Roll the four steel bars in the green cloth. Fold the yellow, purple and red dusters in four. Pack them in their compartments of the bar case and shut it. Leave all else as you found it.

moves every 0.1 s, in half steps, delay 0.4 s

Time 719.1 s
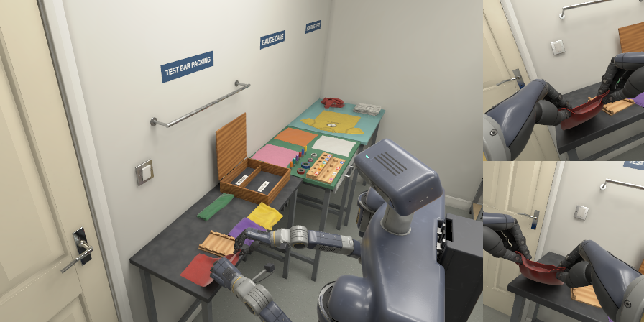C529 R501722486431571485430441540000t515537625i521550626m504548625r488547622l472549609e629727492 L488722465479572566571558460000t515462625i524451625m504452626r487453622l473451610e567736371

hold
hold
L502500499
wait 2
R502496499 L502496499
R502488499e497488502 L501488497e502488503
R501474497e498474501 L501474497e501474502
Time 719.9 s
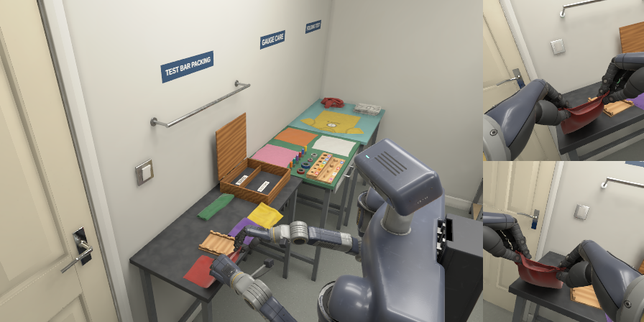C529 R501720486433573484429443541000t515537625i521550626m504548625r488547622l472549609e627726495 L488720465481573565572556459000t515462625i524451625m504452626r487453622l473451610e569736377

R501460497e496462500 L502462499e501462502
R501452497e495458503 L502452496e502458508
R502448499e493458504 L502448496e503456512
R502454499e497460502 L502454499e500458507
R502458499e498460501 L502458499e499460503
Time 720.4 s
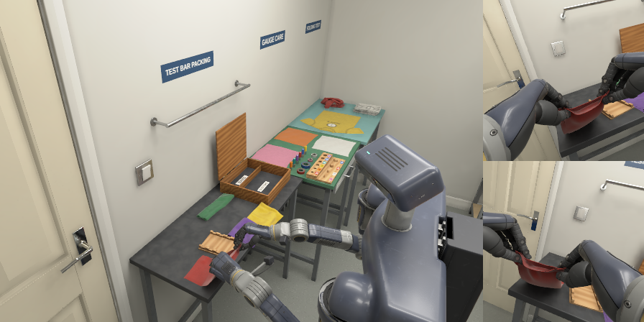C529 R501716486433573484429443541000t515537625i521550626m504548625r488547622l472549609e626724495 L488716465481573565572556459000t515462625i524451625m504452626r487453622l473451610e569733377

R501460497e498460501 L501460497e500460500
R502460496e497460499 L501460497e500460500
R502462496e499460498 L501462497e500460500
R502460499e497460499 L502460499e501460502
R502460499e497460499 L502460499e500460500
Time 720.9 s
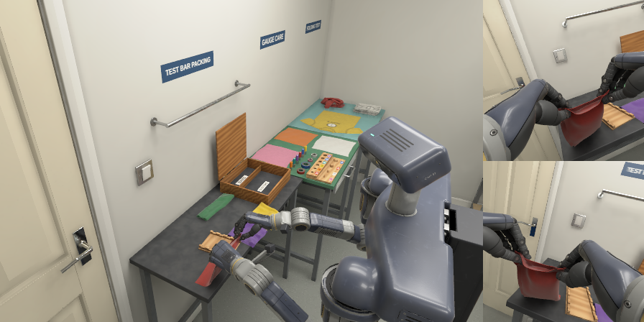C529 R501703487433573484429443541000t515537625i521550626m504548625r488547622l472549609e626713495 L488703465481573565572556459000t515462625i524451625m504452626r487453622l473451610e569722379

R501460497e498460501 L502460499e500460500
R501462497e497460499 L501462497e499460498
R502470499e502462496 L501470497e498462489
R502484499e502476496 L501484497e498476489
hold
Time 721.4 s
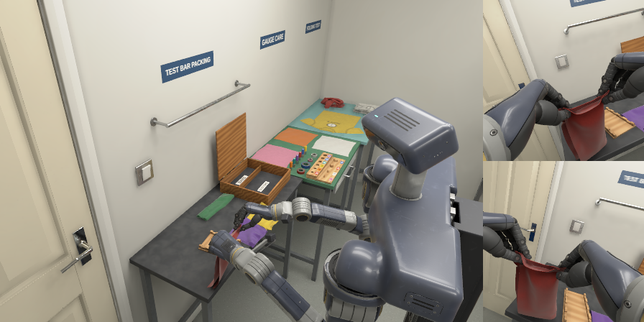C529 R501693486433573484429443541000t515537625i521550626m504548625r488547622l472549609e626702495 L488693465481573565572556459000t515462625i524451625m504452626r487453622l473451610e569711379

R501500497499500498500
hold
hold
hold
hold
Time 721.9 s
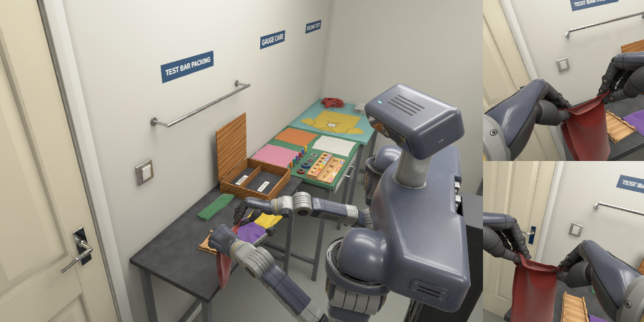C529 R501688486433573484428444541000t515537625i521550626m504548625r488547622l472549609e626694495 L488688465481573565572556459000t515462625i524451625m504452626r487453622l473451610e569704377

hold
hold
hold
hold
hold
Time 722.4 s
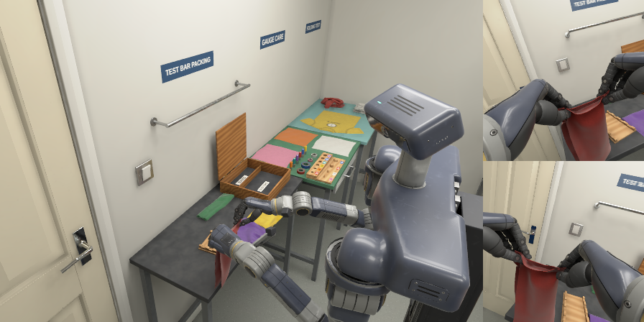C529 R501688486434573484428444541000t515537625i521550626m504548625r488547622l472549609e626694495 L488688465481573565572556459000t515462625i524451625m504452626r487453622l473451610e569704377

hold
hold
hold
hold
hold
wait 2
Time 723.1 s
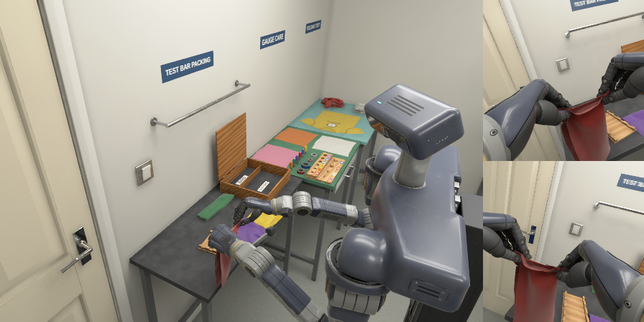C529 R501688486434573484428444541000t515537625i521550626m504548625r488547622l472549609e626694495 L488688465481573565572556459000t515462625i524451625m504452626r487453622l473451610e569704377

hold
hold
hold
hold
hold
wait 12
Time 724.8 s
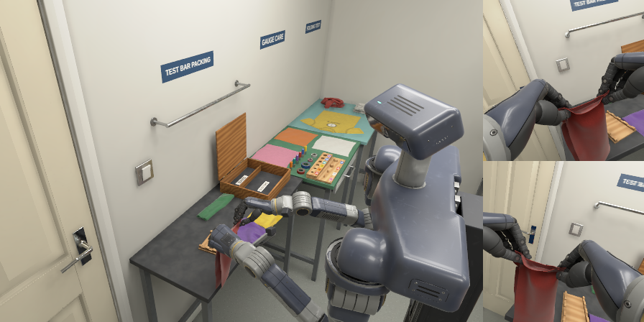C529 R501688486434573484428444541000t515537625i521550626m504548625r488547622l472549609e626694495 L488688465481573565572556459000t515462625i524451625m504452626r487453622l473451610e569704377

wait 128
R507498496499500498500 L507498496499500498500
R510498494498500497500 L510498494497500495500
R513496495498500492500 L512496493496500493500
R513496495497500490500 L514496492495500491500
R513496495494500490500 L514498492494500490500
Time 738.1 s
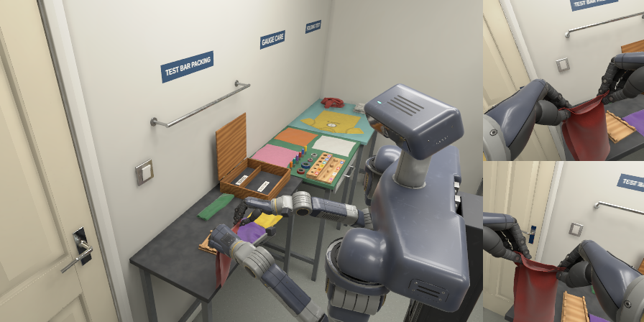C529 R501688486434573484428444541000t515537625i521550626m504548625r488547622l472549609e626694495 L488688465481573565572555459000t515461625i524451625m504452626r487453622l473451610e569704377

R513498495493502488500 L512498493494500490500
R510498494493502488500 L510496494493500488500
R509500495493500488500 L509500495493502488500
R507510496495500487500 L507510496493502488500
R504522495496500489500e493502500 L505524497493500488500
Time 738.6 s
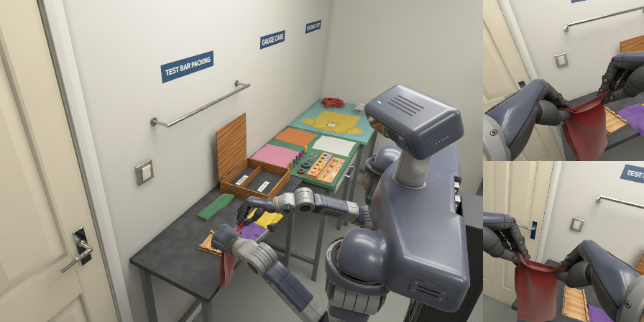C529 R504687485440577481424452544000t515537625i521550626m504548625r488547622l472549609e626693497 L492687463487578562576548456000t515461625i524451625m504452626r487453622l473451610e569703379

R501532497495500491500e500508488 L501534497495500491500
R499538498496500493500 L499538498497500495500
R497536499 L497536499
R497532502 L496532500
R497526502 L496526500
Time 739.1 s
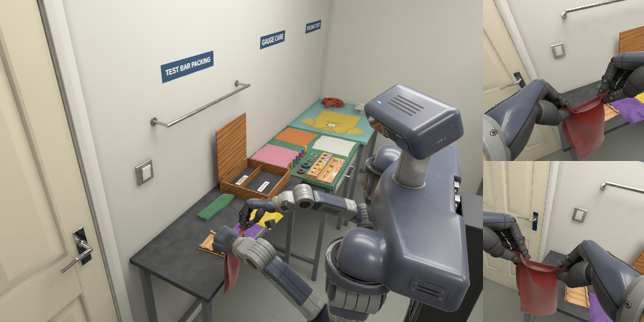C529 R506691485448582476420463547000t515537625i521550626m504548625r488547622l472549609e624692500 L494691463496582557581536453000t515461625i524451625m504452626r487453622l473451610e570702385

R496520500 L496520500
R498512501 L497512499
hold
L503498498
hold
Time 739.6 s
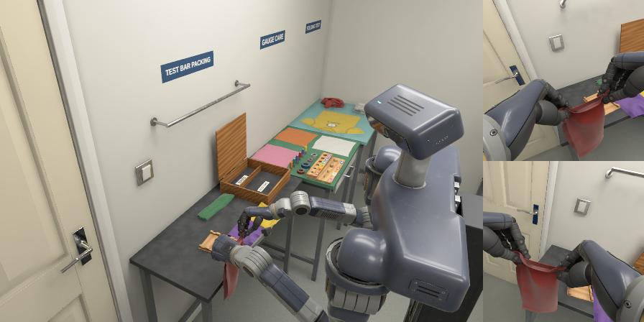C529 R505700485450583475419466547000t515537625i521550626m504548625r488547622l472549609e625693497 L492700463497583556581534453000t515461625i524451625m504452626r487453622l473451610e569703380

hold
hold
R501498497 L501498497
hold
R501498497 L501498497
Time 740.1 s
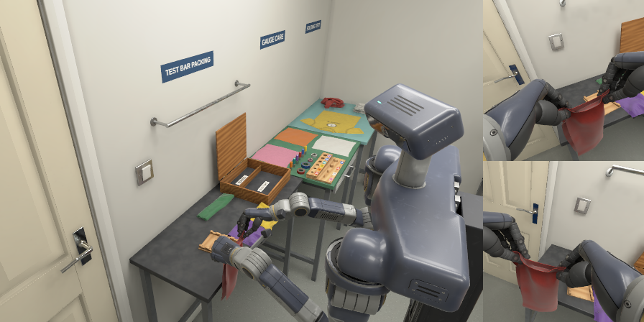C529 R505701485450583475419466547000t515537625i521550626m504548625r488547622l472549609e626694496 L492701463497583556581534453000t515461625i524451625m504452626r487453622l473451610e569703379

hold
hold
hold
hold
hold
hold
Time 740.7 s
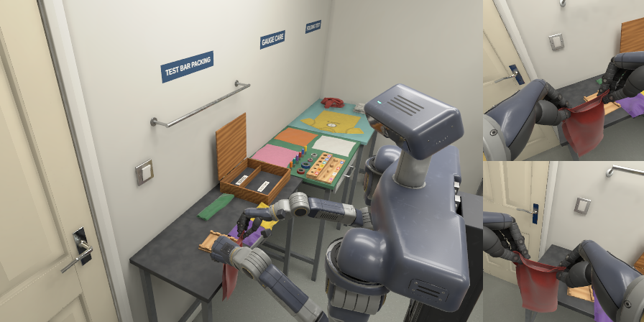C529 R505701485450583475419466547000t515537625i521550626m504548625r488547622l472549609e625694496 L492701463497583556581534453000t515461625i524451625m504452626r487453622l473451610e569703379

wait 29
Re496514474
Re494528446
Re489532434
Re486528432
Re482526430
Re479522429
Re476518428
Re478512439
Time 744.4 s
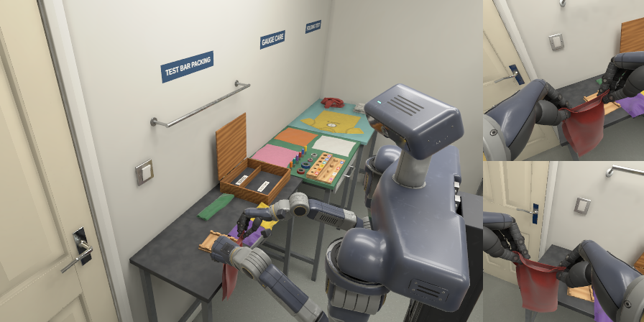C529 R505701485450583475419466547000t515537625i521550626m504548625r488547622l472549609e624698487 L492701463497583556581534453000t515461625i524451625m504452626r487453622l473451610e569703379

hold
hold
hold
hold
hold
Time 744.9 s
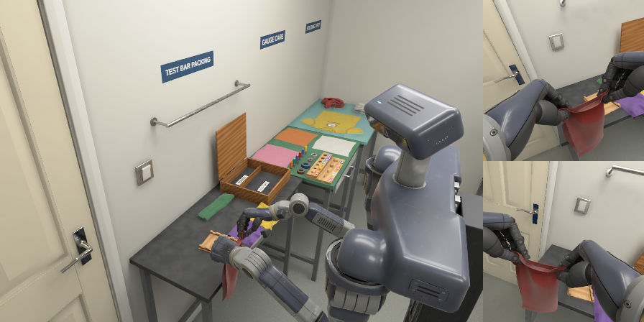C529 R504701485450583475419466547000t515537625i521550626m504548625r488547622l472549609e619704468 L492701463497583556581534453000t515461625i524451625m504452626r487453622l473451610e569703379

hold
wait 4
Re495502487
Re490502476
hold
R503504498e487502461 L501504497
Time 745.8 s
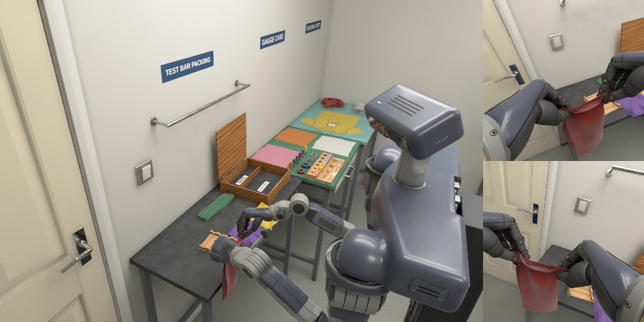C529 R505701485450583475419465547000t515537625i521550626m504548625r488547622l472549609e618704467 L492701463497583556581534453000t515461625i524451625m504452626r487453622l473451610e569703379

R505514497e474502425 L503512498
R504522495e468496410 L503520498
R503526498498500501500e469490420 L503528498
R503530498e476490440 L502530499
R503526498e485492462 L502524499
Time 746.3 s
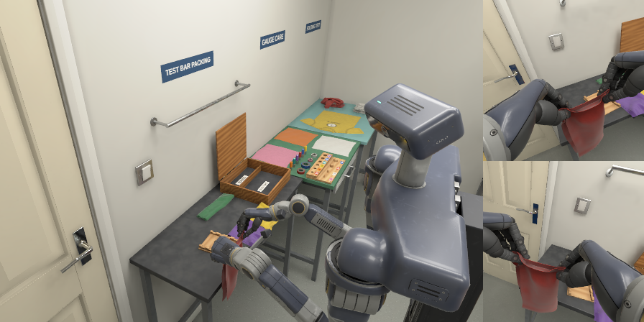C529 R505702485450583475419465547000t515537625i521550626m504548625r488547622l472549609e616704461 L492702463497583556581534453000t515461625i524451625m504452626r487453622l473451610e569703378

R498516501e489496485 L498516501
R490506506e491502508 L491508508
R480502514501500502500e489506529 L482504513
R473504518e481504530 L473502518
R467504519e457498506 L466502520499500503500
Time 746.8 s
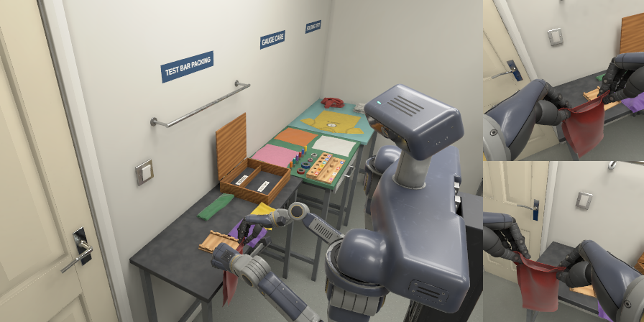C529 R505709485450583474419466547000t515537625i521550626m504548625r488547622l472549609e609702442 L492709463497583556581534453000t515461625i524451625m504452626r487453622l473451610e568704372

R462500522e436490486 L462500522
R460498523501500502500e429484482 L459500522
R464500521 L463500520
R467502519 L466502518501500502500e487484549
R469502518 L469502518
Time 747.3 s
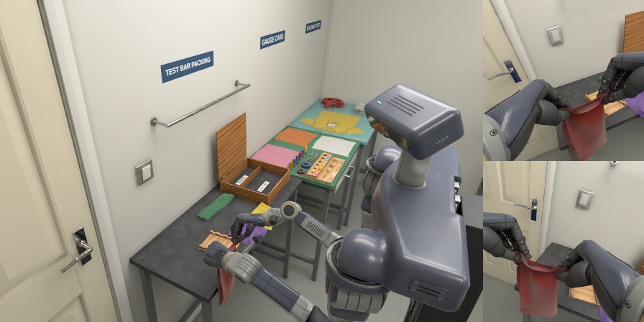C529 R498710489450583474419465547000t515537625i521550626m504548625r488547622l472549609e603703445 L485710468497583556581535453000t515461625i524451625m504452626r487453622l473451610e569702384

R471502517 L471504517
R471506517 L471506517
R471508517 L471506517
R472508516 L471508514
R472508516 L471508514
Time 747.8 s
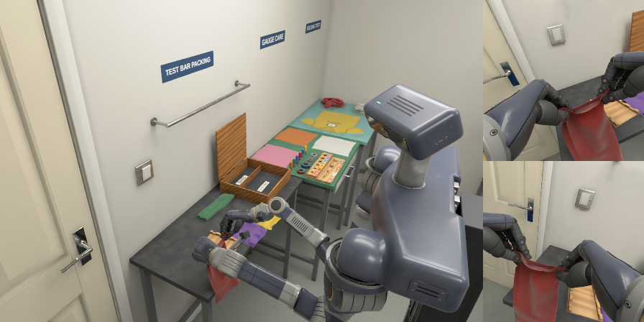C529 R487711495450582474419465547000t515537625i521550626m504548625r488547622l472549609e587699442 L475711473497583556581535453000t515461625i524451625m504452626r487453622l473451610e565698398

R472508516 L472508516
R472510516 L471508517
R471510514501500502500 L472510516
R471510514e469482511 L472510516501500502500
R472510516e469482511 L472510516
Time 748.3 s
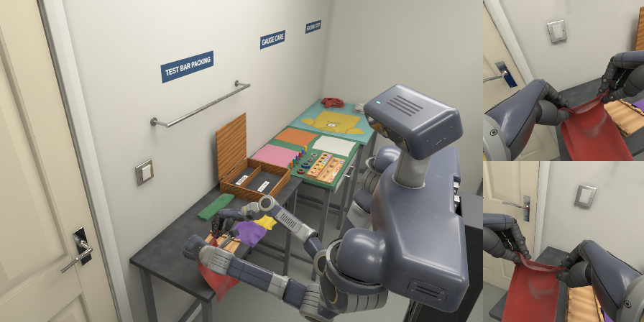C529 R479713500449582474419465547000t515537625i521550626m504548625r488547622l472549609e577695444 L466713478496583556581535453000t515461625i524451625m504452626r487453622l473451610e559694405

R474510515501502502500e474484515 L474512515501498502500
R476510514504500502500e479488515 L478510513
R481508511 L480508509501500502500
R484506509 L485506506
R490504506 L490504503
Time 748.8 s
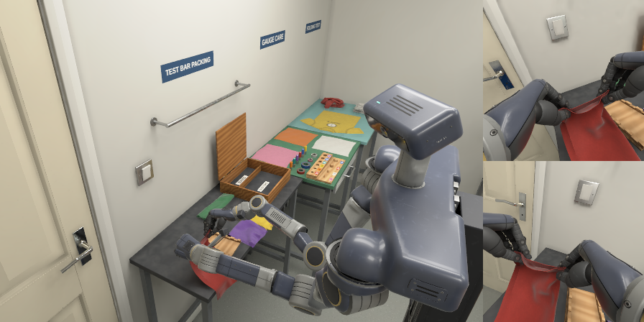C529 R471717505449582475419464547000t515537625i521550626m504548625r488547622l472549609e569691448 L458717483496583556580536453000t515461625i524451625m504452626r487453622l473451610e552690410

L497500502
hold
hold
hold
hold
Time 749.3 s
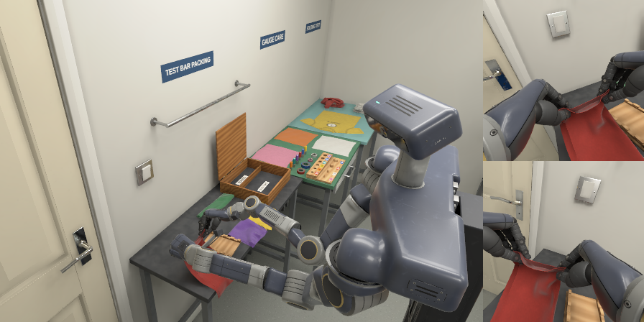C529 R466719508448582476419463546000t515537625i521550626m504548625r488547622l472549609e564688451 L453719486495582557580537453000t515461625i524451625m504452626r487453622l473451610e547688412

hold
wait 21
R503506498 L503506498
R503514498499502503500 L503514498501500502500
R505516497 L506516494
R509514492501500502500 L509512492504498502500
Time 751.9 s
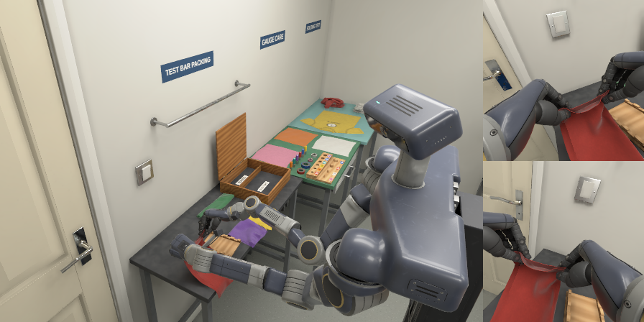C529 R466719508448582476419463546000t515537625i521550626m504548625r488547622l472549609e565688451 L453719486495582557580537453000t515461625i524451625m504452626r487453622l473451610e547688412

R521510485502500503500 L522510487504500502500
R531506482503500505500 L531508482503500505500
R534506480503500505500 L533506481503500505500
R531508482503500505500 L533508481503500505500e528516477
R529512483503500505500 L529512483503500505500
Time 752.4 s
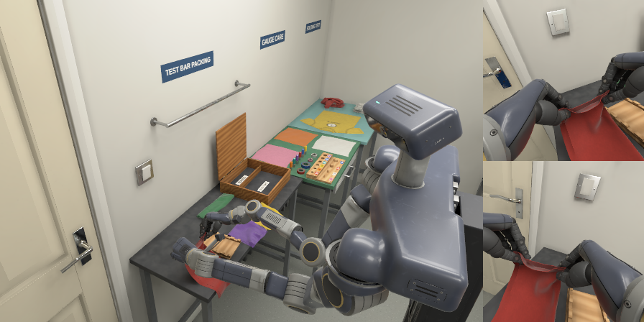C529 R467722507447581476420461547000t515537625i521550626m504548625r488547622l472549609e567690451 L455723485494581558580539454000t515461625i524451625m504452626r487453622l473451610e548690411

R528514484503500505500 L528514484503500505500
R525514483502500503500 L526514485503500505500
R521512485502500503500 L522512487
R519510489502500503500 L519508489502500503500
R515508494502500503500 L514506492
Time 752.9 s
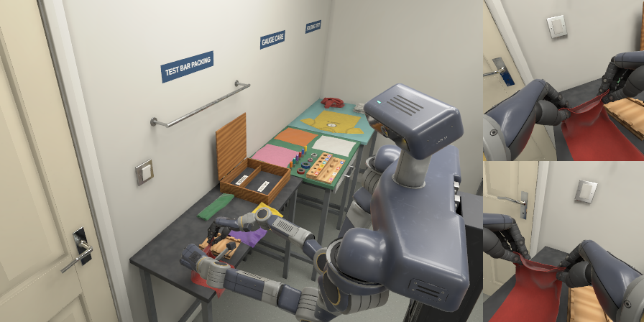C529 R475725502443579479423456546000t515537625i521550626m504548625r488547622l472549609e578696447 L463725480490579560578544455000t515461625i524451625m504452626r487453622l473451610e556695403

R509504495 L509504495
R503500498
hold
hold
hold
